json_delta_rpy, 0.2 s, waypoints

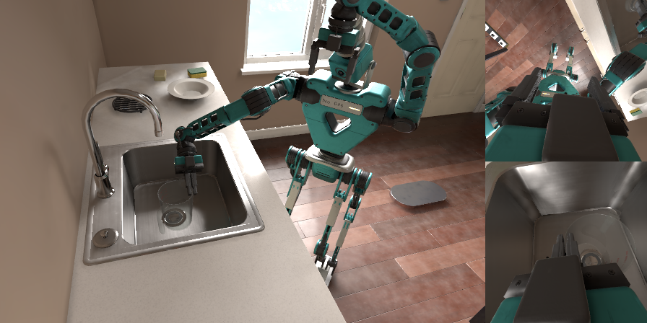R 585 -338 882, 61 57 -56, 71 -70 7, 8. L 347 -17 1308, 0 0 -100, 0 -100 0, 94. Camera 1231 167 1665, -70 -35 -62, -48 88 5

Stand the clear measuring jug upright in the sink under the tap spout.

{"right": {"position": {"x": -0.1, "y": -0.1, "z": 0.5}, "grip": 0.42}, "left": {"position": {"x": -0.2, "y": 0.1, "z": 0.1}}}
